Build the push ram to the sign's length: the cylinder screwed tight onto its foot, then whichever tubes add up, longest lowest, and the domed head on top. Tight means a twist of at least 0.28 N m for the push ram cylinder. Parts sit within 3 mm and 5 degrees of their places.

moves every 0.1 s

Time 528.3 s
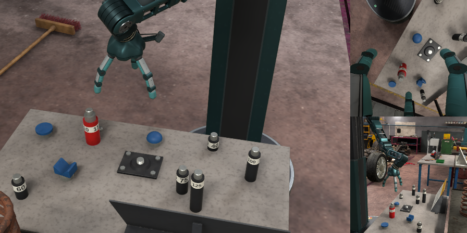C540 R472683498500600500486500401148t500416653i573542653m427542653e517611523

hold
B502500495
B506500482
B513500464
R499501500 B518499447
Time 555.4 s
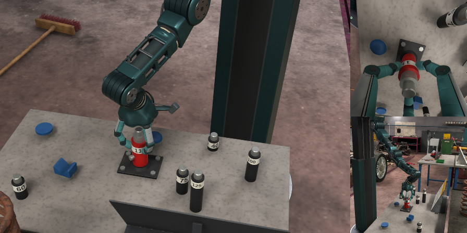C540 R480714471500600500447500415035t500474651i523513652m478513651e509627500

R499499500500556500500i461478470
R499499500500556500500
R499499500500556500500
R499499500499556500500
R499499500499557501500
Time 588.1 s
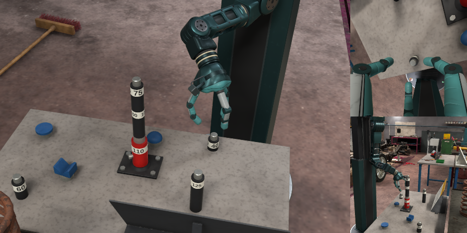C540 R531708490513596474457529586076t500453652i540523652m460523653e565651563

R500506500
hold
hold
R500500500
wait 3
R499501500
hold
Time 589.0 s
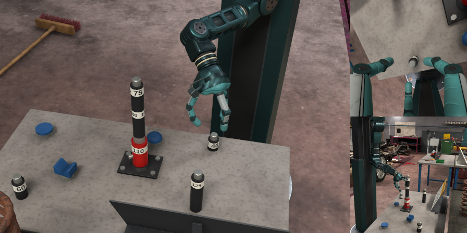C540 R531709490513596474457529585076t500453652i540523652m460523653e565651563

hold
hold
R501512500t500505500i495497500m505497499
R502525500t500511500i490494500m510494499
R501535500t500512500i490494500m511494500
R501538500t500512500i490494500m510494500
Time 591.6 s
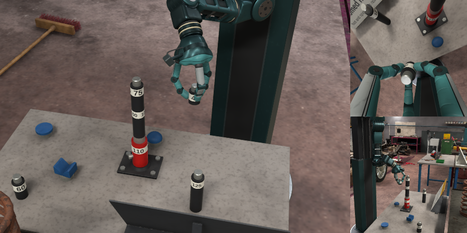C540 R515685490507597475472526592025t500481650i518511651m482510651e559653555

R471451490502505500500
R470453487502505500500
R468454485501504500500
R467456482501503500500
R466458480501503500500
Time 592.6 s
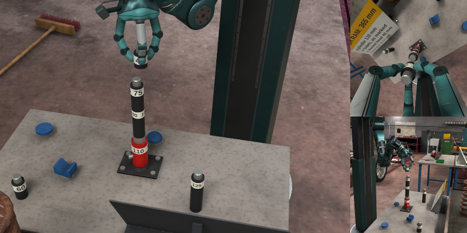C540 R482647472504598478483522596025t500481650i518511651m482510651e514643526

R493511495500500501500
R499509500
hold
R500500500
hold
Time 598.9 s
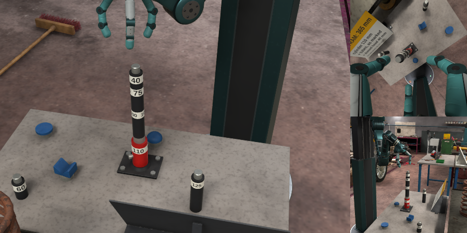C540 R475638481495598478484521597091t500446652i546527652m453527652e507640527

hold
hold
hold
hold
hold
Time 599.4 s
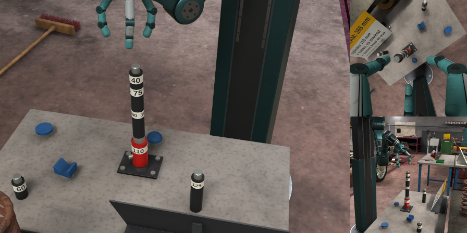C540 R475638482495598479484520597091t500446652i546527652m453527652e507640527

hold
hold
hold
hold
hold
hold
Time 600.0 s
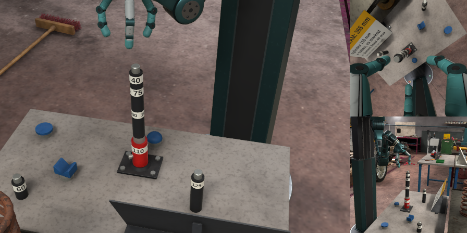C540 R475638482495598479484520597091t500446652i546527652m453527652e507640527

R503509503500499500500
R505521504500498500500
R507535506500497500500
R508545506500496500500
R509552507500495500500
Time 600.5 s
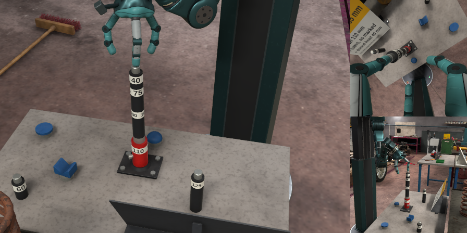C540 R478652483496597477479522595094t500441651i546527652m453527652e517646533

R510554507500495500500
R510565510505495499500t500512502
R496501495501500499500t500524505i502501500m498501500
R493494491506502499500t500539508
Rt500535504
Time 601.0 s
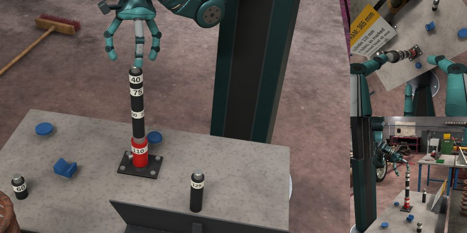C540 R478655483497593463476535591098t500439652i548527652m452528652e523649539

Rt500511501
Rt500512501
hold
R498509499
R498508497t500511500
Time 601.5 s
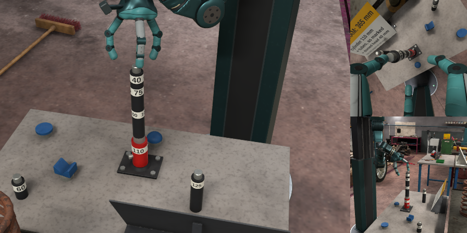C540 R479654484496594465476533591096t500442652i548528652m452528652e523649538

R499507498t500512500
R501506501
R501506501t500511501
R500505500
R499505500
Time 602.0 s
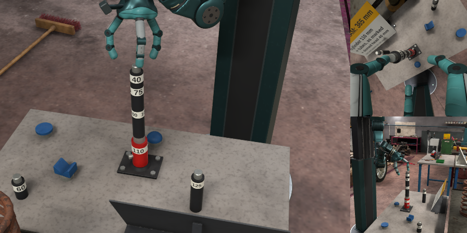C540 R479653483496594467476531592094t500445653i548528652m452528652e522649537

R499505500
R500504500t500508500
R500503500
R499498500t500507500e501492498
R499489500t500505500e501483499
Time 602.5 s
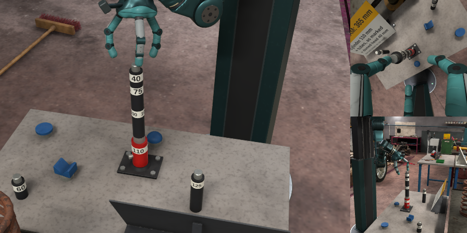C540 R479652483496595469476529593091t500450653i548528652m452528652e521647537

R500480500e500477499
R500474500t500496500e497476498
R500473501t500493500e497477498
R500476500t500493500e498478499
R500482500e502480501
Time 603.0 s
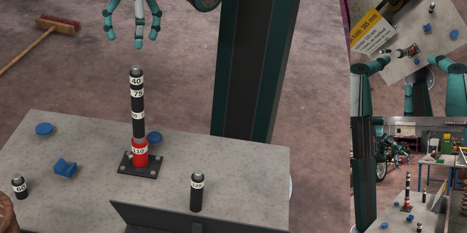C540 R479640483496595470476528593094t500445653i548528652m452528652e521635536

R500490500t500498500e504485502
R500497500
hold
hold
hold
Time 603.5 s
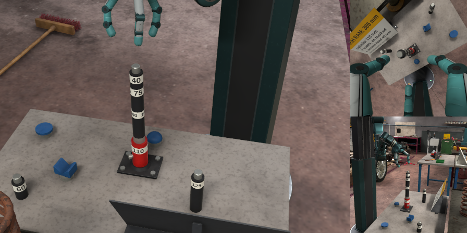C540 R479638483496595470476528593095t500444653i548528652m452528652e522632537

hold
hold
hold
R505501504500501498500t500501500i498499501m501499501
R510504509501502496500t500506500i494496501m506496501
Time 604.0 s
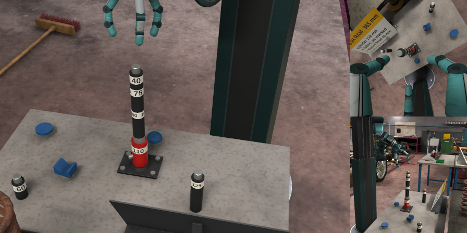C540 R480638484498596471477528593094t500445653i547527652m452528653e522632537

R517511517501503495500t500512499i490494500m511494500
R522518521501504495500t500507500i495497500m505497500
R520525518501505494500t500510499i487493498m512493498
R513531512502505495500t500501500i498499500m502499500
R506539506501505497500t500507499i492495499m508495499
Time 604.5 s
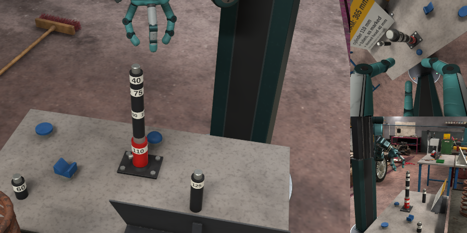C540 R488651493504596473487528595068t500456652i536521652m464521652e534636543

R501547502500506499500t500500501i502501501m498501501
R500552500500507500500
R500554500501507500500t500498500
R501554501500507501500t500499500m499501500
R501555501500507501500
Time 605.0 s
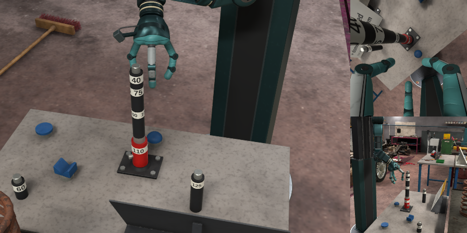C540 R489678493501596472499528596070t500457653i537521653m463522653e548637548

R501555500500507501500
R500554500500506500500
R500554500500507500500
R500553500500507501500
R501549500500506501500
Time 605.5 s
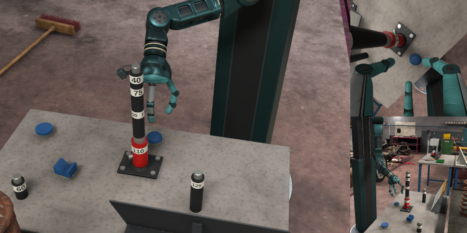C540 R489707493498596473511527596070t500456653i537521653m463522653e551637549

R500543500500505501500
R500532500500504500500
R500520500500503500500
R500509500
hold
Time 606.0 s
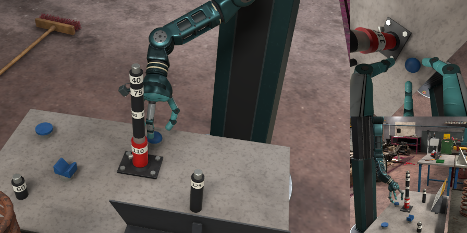C540 R489719493497596473516527595070t500456653i537521653m463522653e547637548

hold
hold
R500507500498500501500t500503500i497498500m503498500
R500515500497500501500t500504499i495497499m505497499
R500521500497500501500t500513497i484491496m516491496
R500522500t500503499i496498499m504498499
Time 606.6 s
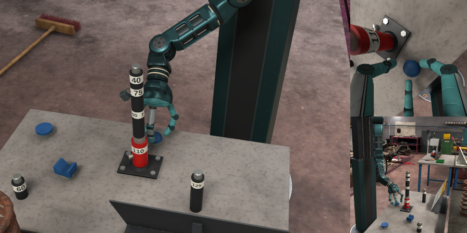C540 R489724493495595470515531594058t500462652i532518652m468518652e544637547

R500519500t500499501i503502501m498501501
R500514500m493504502
R500508500m495503501
hold
hold
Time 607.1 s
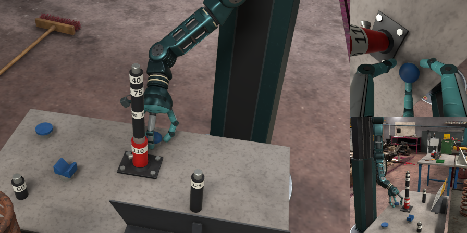C540 R489730493495595469515531594060t500461653i532519652m467519652e539636545

Rt500503500i499499501m501499501
Rt500509500i494496501m506496501
Rt500512500i490494501m509495501
Rt500513500i490494500m510494500
Rt500504499i495497499m505497499
